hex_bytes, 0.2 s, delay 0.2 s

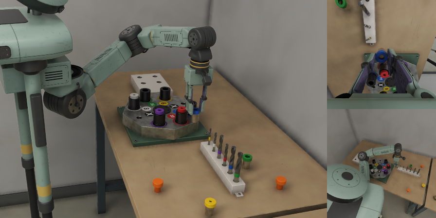R 144 618 1272, 1 100 0, -96 0 -29, 30. Base. Camera 787, 2 44 90, 100 -5 0

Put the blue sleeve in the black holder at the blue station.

5BE7557D17F97FB7FFFFF800800800
